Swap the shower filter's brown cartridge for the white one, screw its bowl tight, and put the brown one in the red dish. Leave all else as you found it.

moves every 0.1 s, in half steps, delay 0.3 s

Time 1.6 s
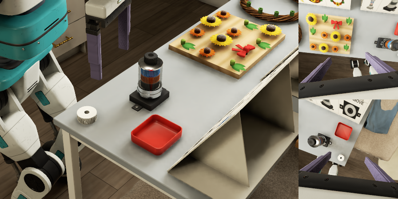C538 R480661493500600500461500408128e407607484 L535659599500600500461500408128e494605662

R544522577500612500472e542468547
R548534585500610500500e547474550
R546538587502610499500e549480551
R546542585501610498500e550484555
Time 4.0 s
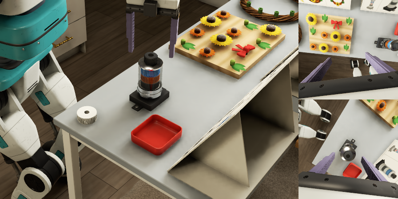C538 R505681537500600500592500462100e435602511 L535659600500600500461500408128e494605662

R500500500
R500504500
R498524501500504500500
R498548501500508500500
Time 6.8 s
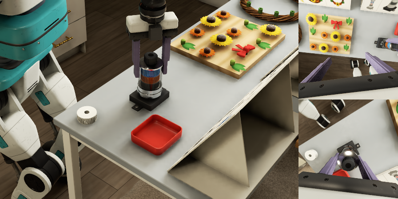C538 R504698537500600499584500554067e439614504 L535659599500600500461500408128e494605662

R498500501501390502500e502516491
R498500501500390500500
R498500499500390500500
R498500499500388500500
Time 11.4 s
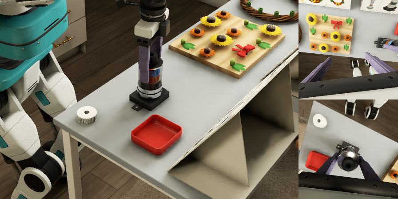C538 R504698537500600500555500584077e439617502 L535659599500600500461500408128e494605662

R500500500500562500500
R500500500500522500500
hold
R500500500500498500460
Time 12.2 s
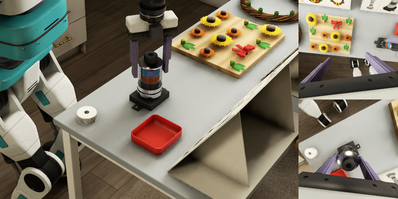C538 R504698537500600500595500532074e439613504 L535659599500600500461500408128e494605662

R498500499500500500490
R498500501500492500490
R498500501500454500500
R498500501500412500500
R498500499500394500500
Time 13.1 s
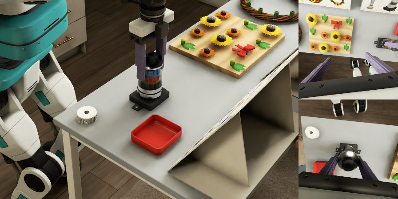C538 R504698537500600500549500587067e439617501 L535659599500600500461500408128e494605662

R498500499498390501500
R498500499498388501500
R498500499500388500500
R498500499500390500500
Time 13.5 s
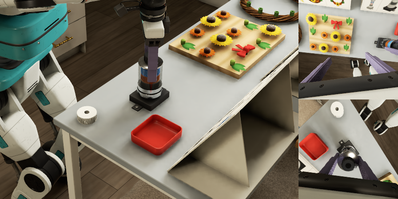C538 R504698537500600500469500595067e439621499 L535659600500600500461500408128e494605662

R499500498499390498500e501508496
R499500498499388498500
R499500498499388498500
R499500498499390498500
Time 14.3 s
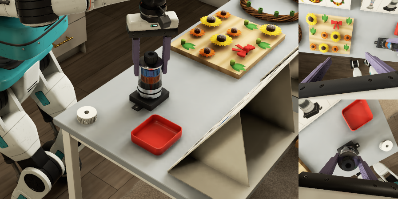C538 R504698537500600500408500460067e441628497 L535659599500600500461500408128e494605662

R500500500500390500500
R500500500500390500500
R500500500500398500510
R498500499500436500500
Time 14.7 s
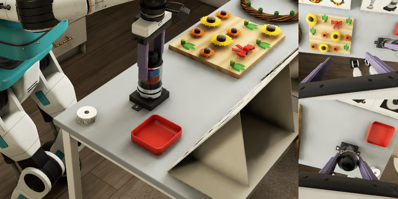C538 R504697537500600500468500405067e441630497 L535659600500600500461500408128e494605662

hold
R498500501500496500500
hold
hold
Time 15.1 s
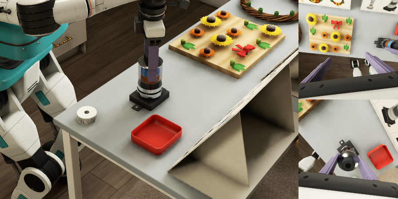C538 R504697537500600500516500401067e441632496 L535659600500600500461500408128e494605662

R502500499
hold
hold
hold
R500500500500546500500e499488502
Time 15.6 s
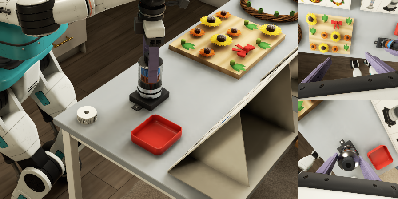C538 R504697537500600500517500401077e441632496 L535659599500600500461500408128e494605662

R500500500500592500500
R500498500502610499500
R500500500502610499500
R500500500500610500500
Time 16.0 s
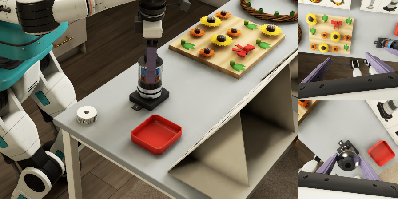C538 R504697537500600499483499401077e441630497 L535659599500600500461500408128e494605662

R500500500500610500500e499486504
R500500500500610500500
R498500501500608500500
R500500500500608500500
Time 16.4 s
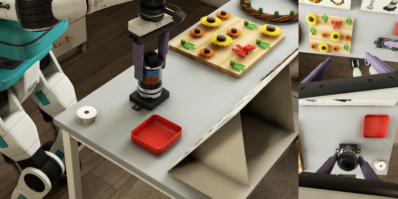C538 R504697537500600500416500446077e440628497 L535659599500600500461500408128e494605662

R500500500500610500500e497482505
R500500500500610500500
R501498502500608500500
R500500500502608499500
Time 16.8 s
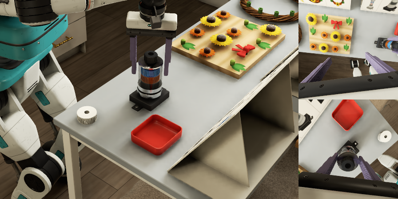C538 R504698537500600500403500525077e440625498 L535659599500600500461500408128e494605662

R499500498499610498500e495482505
R500500500499610498500
R501500502500610500500
R500500500500610500500
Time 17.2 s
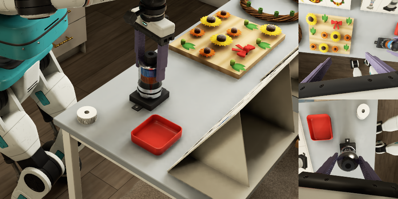C538 R504697537500600500453500588077e439622499 L535659599500600500461500408128e494605662

R500500500500608500500e497478511
R500500500500608500500
R500498500500610500500
R500500500500610500500
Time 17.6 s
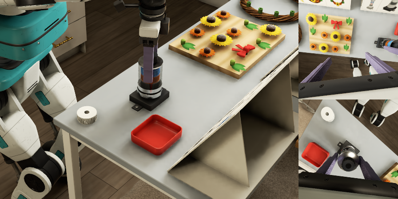C538 R504698537500600500533500594077e439618501 L535659599500600500461500408128e494605662

R500500500500602500500
R500500500500564500500
hold
hold
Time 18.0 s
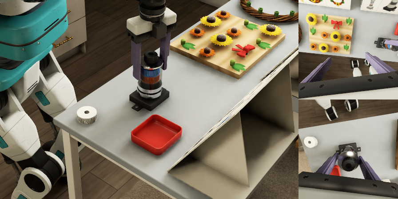C538 R504697537500600500591500541077e439614503 L535659599500600500461500408128e494605661

R500500500500500500460
R500500500500500500460
R500500500500500500460
hold
hold
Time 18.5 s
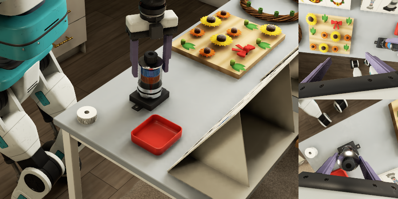C538 R504697537500600500595500532077e439614504 L535659599500600500461500408128e494605661

R498500501500498500490
R498500501500492500490
R498500501500454500490e501502498
R498500501500412500500
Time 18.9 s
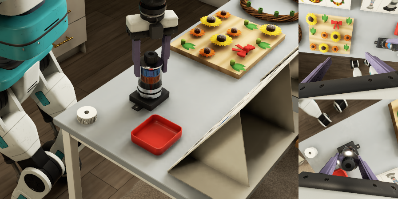C538 R504697537500600500595500532067e439614504 L535659599500600500461500408128e494605662

R498500501500394500500
R498500499500390500500
R498500499500390500500
R498500499500390500500
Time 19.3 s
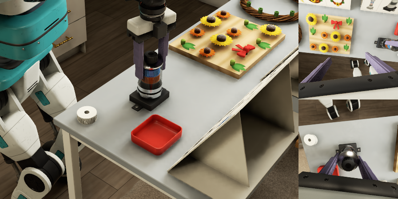C538 R504697537500600500565500576067e439616502 L535659599500600500461500408128e494605662

R498500499500390500500e502514493
R498500499500388500500
R498500499500388500500
R498500499500390500500
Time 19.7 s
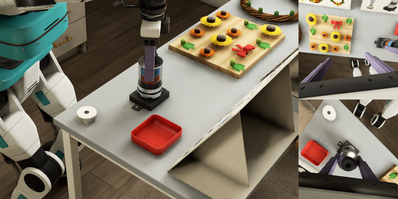C538 R504697537500600500488500599067e439620500 L535659599500600500461500408128e494605662

R498500499500390500500
R498500499500390500500
R498500499500390500500e501510496
R499500498500390500500
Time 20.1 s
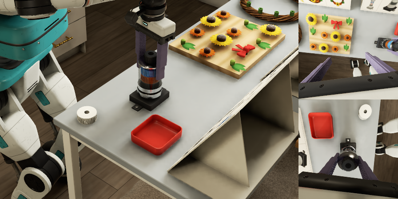C538 R504697537500600500418500558067e440624498 L535659599500600500461500408128e494605662

R499500498500388500500
R499500498500390500500
R499500498499390498500
R499500498499390498500
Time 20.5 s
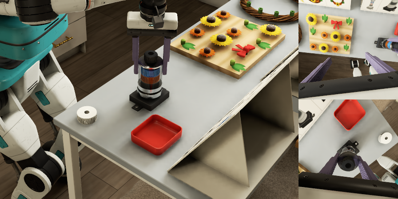C538 R504697537500600500402500478067e440627497 L535659599500600500461500408128e494604662

R499500498500390500500e499506498
R499500498500392500500
R500500500500392500500
R500500500500398500510
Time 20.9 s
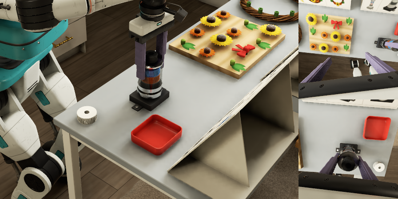C538 R504697537500600500450500413067e441630497 L535659600500600500461500408128e494605662

R500500500500436500500
R500500500500476500500
hold
hold
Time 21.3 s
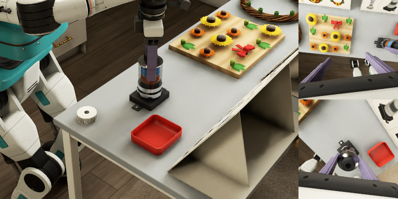C538 R504697537500600500515500401068e441632496 L535659599500600500461500408128e494605662

hold
R500500500500548500500
R500500500500594500500e496486501
R500500500500608500500
R500498500500608500500
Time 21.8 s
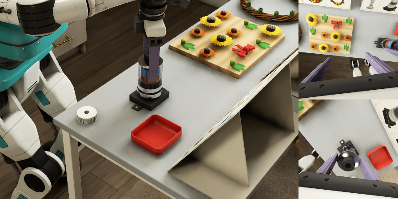C538 R504697537500600500513500401077e441632496 L535659599500600500461500408128e494605662

R500500500500610500500
R500500500499610498500
R500500500499610498500e494482502
R500500500502610499500
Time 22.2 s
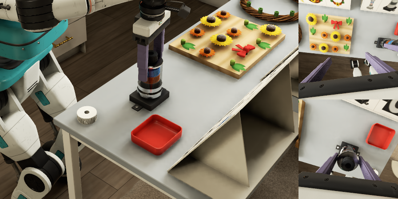C538 R504697537500600500437500422077e441629497 L535659599500600500461500408128e494605662

R500500500502610499500
R500500500500610500500
R498500501500610500500
R500498500500610500500e498482507
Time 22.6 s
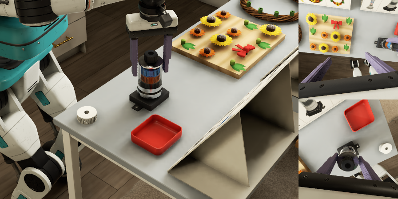C538 R504697537500600500400500505077e440626497 L535659599500600500461500408128e494605662

R500500500500610500500
R501500502500610500500
R500500500500608500500
R499500498500608500500e496480507
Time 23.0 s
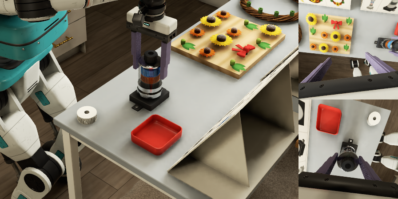C538 R504697537500600500428500570077e440623499 L535659599500600500461500408128e494605662

R500500500500610500500
R501498502499610498500
R500500500499610498500
R500500500500610500500
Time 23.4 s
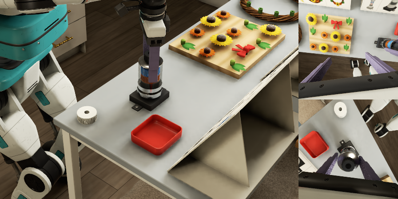C538 R504697536500600500503500600077e439619501 L535659599500600500461500408128e494605662

R500500500500610500500e498476515
R500500500500602500500
R500500500500564500500
hold
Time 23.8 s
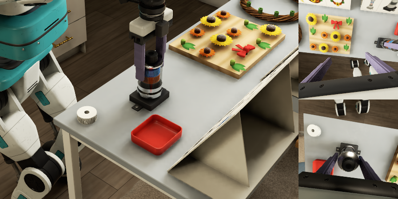C538 R504697537500600500576500565077e439615503 L535659599500600500461500408128e494605662

hold
R500498500500500500460
R500500500500500500460
R500500500500500500460
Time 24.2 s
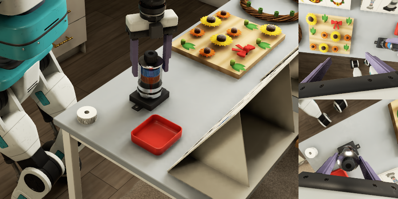C538 R504697537500600500595500532077e439613504 L535659599500600500461500408128e494605662

R499500498500500500460
R498500499500492500490
R498500499500454500490
R498500499500412500490
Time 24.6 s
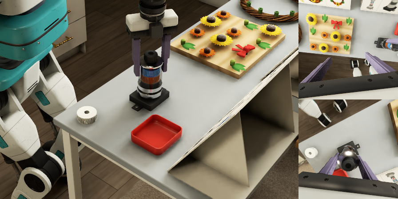C538 R504697537500600500595500531067e438613504 L535659599500600500461500408128e494605662

R498498499500392500500
R498498499500388500500
R498498499500388500500e502514491
R499498498500390500500
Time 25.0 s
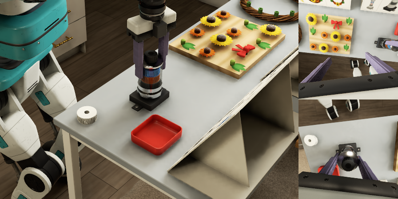C538 R504697537500600500565500576067e439617502 L535659599500600500461500408128e494605662

R499496498500390500500
R499496498500388500500
R498496499500390500500
R499496498500390500500
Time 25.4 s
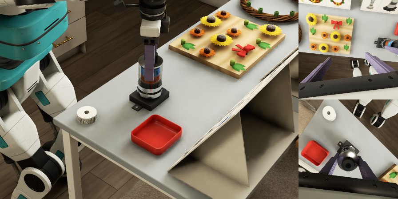C538 R504697537500600500488500599067e439620500 L535659599500600500461500408128e494605662

R499494498500390500500e501510496
R499494498500390500500
R500494500500390500500
R500494500500390500500
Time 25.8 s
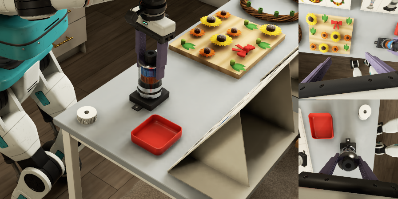C538 R504697537500600500419500558067e440624498 L535659599500600500461500408128e494605662

R500494500499390498500
R498492499499392498500e499506496
R498492501500390500500e499504498
R500492500500390500500e499506498
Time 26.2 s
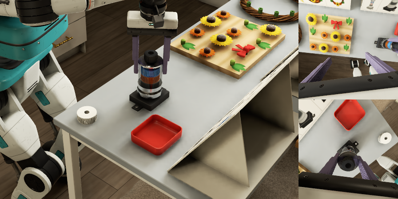C538 R504697537500600500402500479067e440628497 L535659599500600500461500408128e494605662

R500492500500390500500e499506498
R498490501500390500500
R498490501500390500500
R498490501500398500500
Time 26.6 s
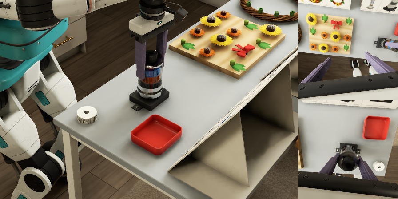C538 R504697537500600500449500414067e441629497 L535659599500600500461500408128e494605662

R498490501500436500500
R498498499500478500500
hold
hold
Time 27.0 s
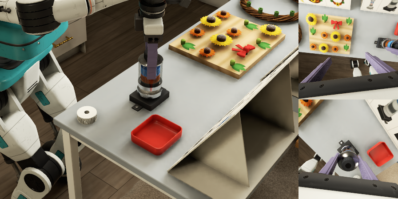C538 R504695537500600500515500401067e441631496 L535659599500600500461500408128e494605662

R501490502
R501474502
R500452500
R500436500
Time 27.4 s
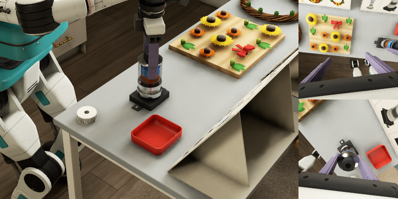C538 R504695537500600500516500401067e441631496 L535659599500600500461500408128e494605662

R500426500
R492426502
R460442507500506500500e477464492
R426466512500512500500
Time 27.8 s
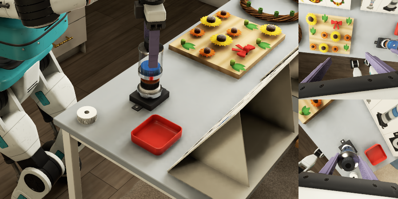C538 R504682537500600500516500401067e440626498 L535659599500600500461500408128e494605662

R412506513500516500500
R412544513501516502500
R426576512501516504500
R444594509503516503500e479536466
